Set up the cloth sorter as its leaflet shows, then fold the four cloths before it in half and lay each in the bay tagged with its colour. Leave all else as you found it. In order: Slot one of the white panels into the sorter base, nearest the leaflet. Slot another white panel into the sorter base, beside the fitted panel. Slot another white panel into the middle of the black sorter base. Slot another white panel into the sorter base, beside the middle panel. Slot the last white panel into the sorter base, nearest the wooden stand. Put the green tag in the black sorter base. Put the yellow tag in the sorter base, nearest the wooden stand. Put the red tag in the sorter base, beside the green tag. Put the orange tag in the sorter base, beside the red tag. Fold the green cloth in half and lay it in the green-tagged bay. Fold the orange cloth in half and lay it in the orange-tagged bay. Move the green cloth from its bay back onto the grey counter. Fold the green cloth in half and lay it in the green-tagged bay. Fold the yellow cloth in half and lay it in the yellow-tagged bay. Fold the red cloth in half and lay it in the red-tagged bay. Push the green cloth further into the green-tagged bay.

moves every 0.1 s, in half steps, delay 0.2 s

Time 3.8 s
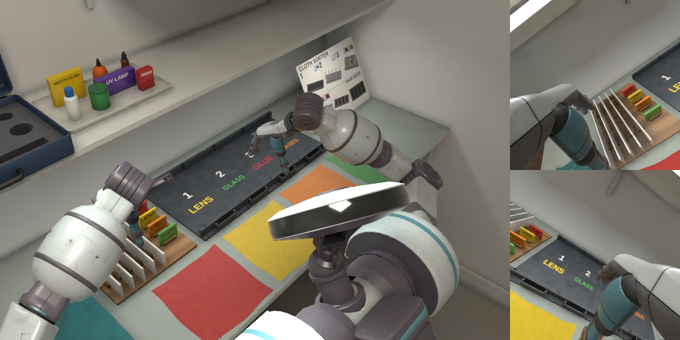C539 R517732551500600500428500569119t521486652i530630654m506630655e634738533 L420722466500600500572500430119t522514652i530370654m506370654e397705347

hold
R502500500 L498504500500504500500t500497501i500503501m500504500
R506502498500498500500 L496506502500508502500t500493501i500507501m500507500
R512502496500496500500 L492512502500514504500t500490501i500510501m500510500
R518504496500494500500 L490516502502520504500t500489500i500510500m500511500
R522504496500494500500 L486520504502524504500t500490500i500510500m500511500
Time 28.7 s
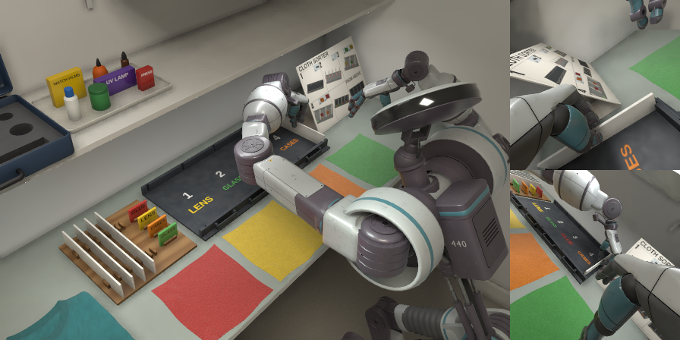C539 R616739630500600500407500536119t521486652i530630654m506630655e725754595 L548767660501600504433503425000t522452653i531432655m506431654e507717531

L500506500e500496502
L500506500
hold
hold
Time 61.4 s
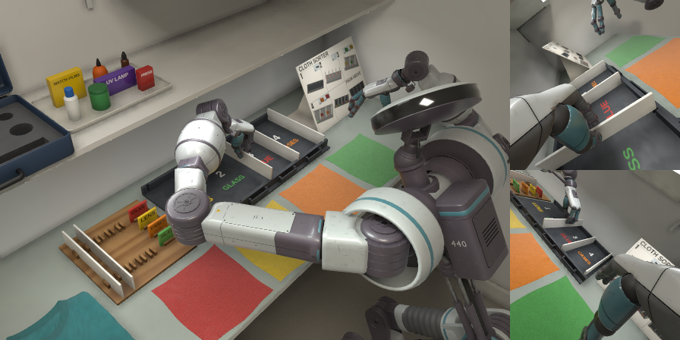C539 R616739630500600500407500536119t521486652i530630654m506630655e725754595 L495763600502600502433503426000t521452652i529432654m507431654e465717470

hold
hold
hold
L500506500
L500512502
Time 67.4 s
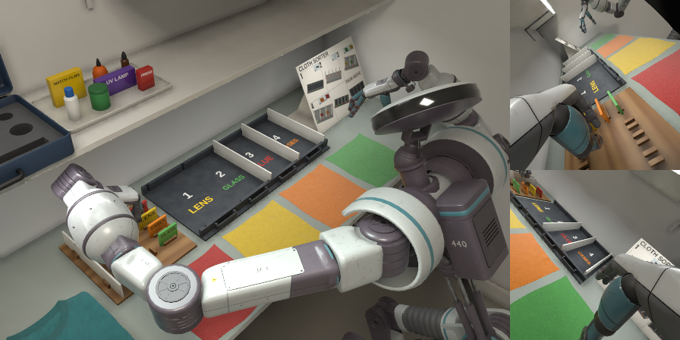C539 R616739630500600500407500536119t521486652i530630654m506630655e725754595 L409758500501600501434501425013t521458653i530425654m505425654e464712404

L444514440e498502506
L458526456e500508506
L478536478e500508504
L492536494
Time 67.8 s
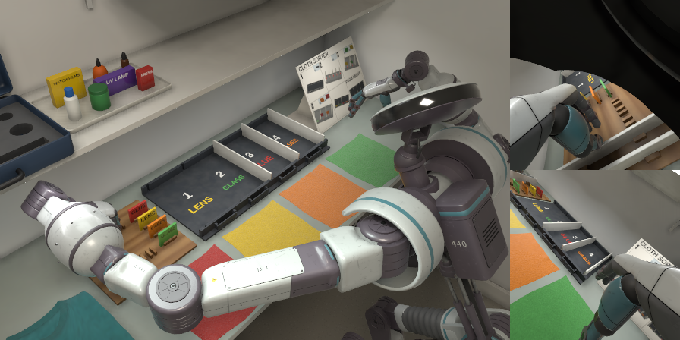C539 R616739630500600500407500536119t521486652i530630654m506630655e725754595 L397760485501600501434502425013t521458653i530425654m505425654e464712404

L500528502
L502520500498500502500
L500514500
L500512500
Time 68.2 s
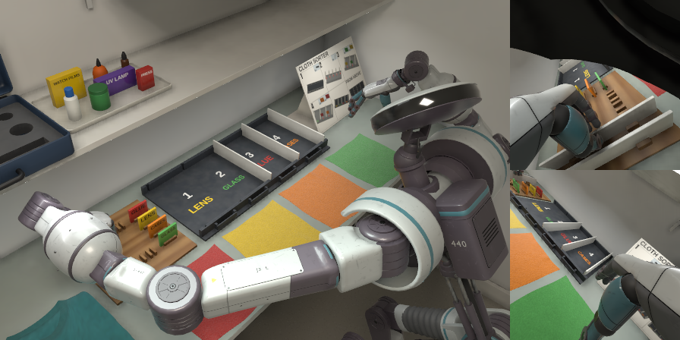C539 R616739630500600500407500536119t521486652i530630654m506630655e725754595 L395766483500600500434501425013t521458653i530425654m505425654e464714404

hold
hold
hold
Lt500498500i500502500m500503500
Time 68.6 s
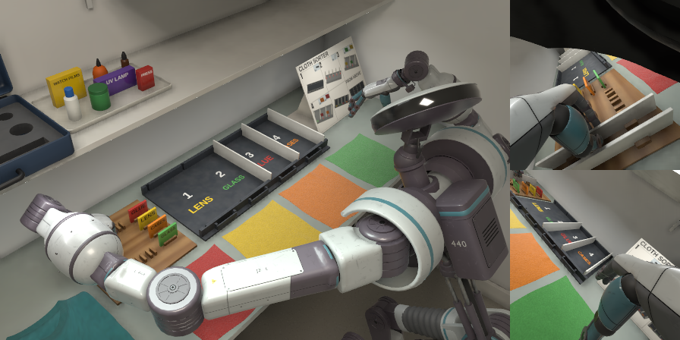C539 R616739630500600500407500536119t521486652i530630654m506630655e725754595 L395768483500600500434500425013t521458653i530425654m505425654e465715404

Lt500497500i500504500m500504500
Lm500504500
Lt500497500i500504500m500505500
Li500504500m500504500
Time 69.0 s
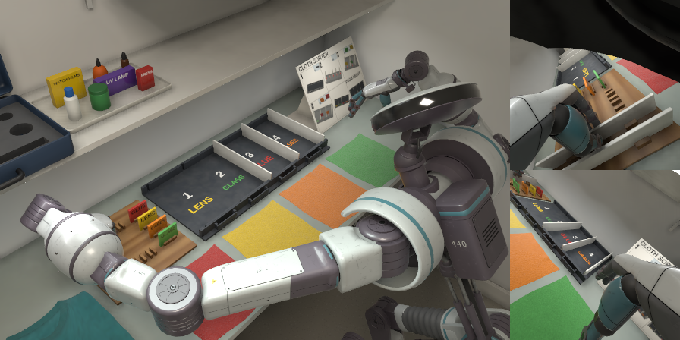C539 R616739630500600500407500536119t521486652i530630654m506630655e725754595 L395768483500600500434500425009t521457653i530427654m505427654e465715404

Lt500497500i500504500m500505500
Lt500502500i500505500m501500500
Lt501500500i500501500m501500500
Lt501490497i500505498m500503498
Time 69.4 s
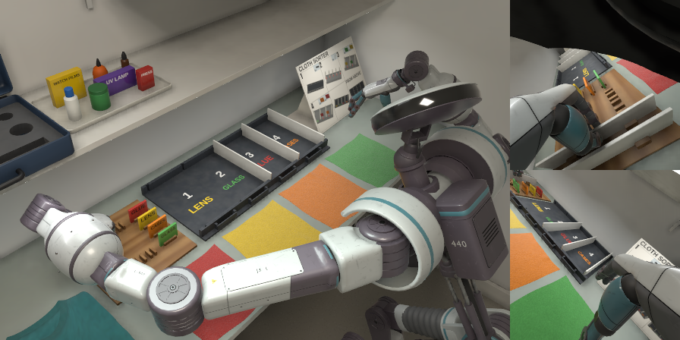C539 R616739630500600500407500536119t521486652i530630654m506630655e725754595 L395768483500600500434500425004t521455653i530431655m505431655e465715404

Lt502479493i500510495m500506497
Lt503474490i499515493m500508496
Lt503477491m501508496
L500500500m501509496
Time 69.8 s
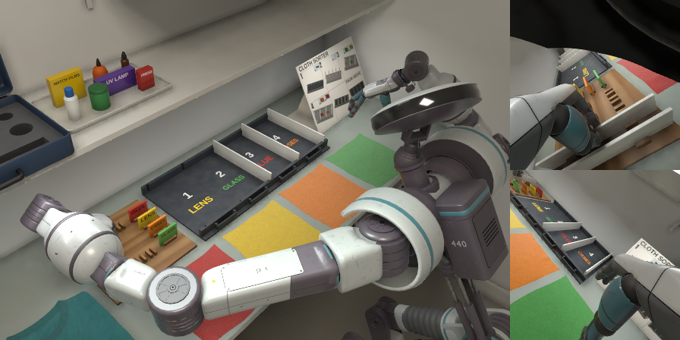C539 R616739630500600500407500536119t521486652i530630654m506630655e725754595 L395768483500600500434500425001t521453652i530432654m506432654e465715404

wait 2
L500494500
L500490500
L500484500
L500478500
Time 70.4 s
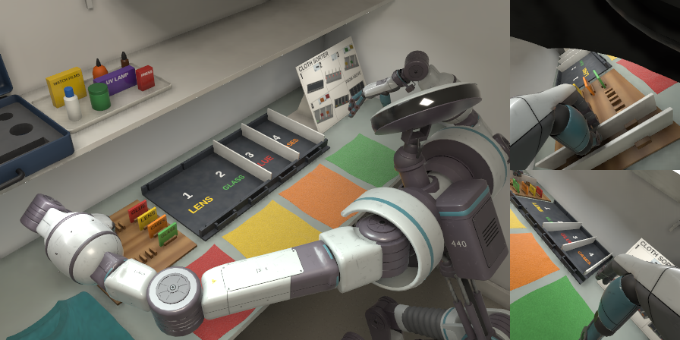C539 R616739630500600500407500536119t521486652i530630654m506630655e725754595 L395768483500600500434500425000t521453652i529433654m506432654e465715404

L500462500
L500444502
L506430506
L514432514e498476502
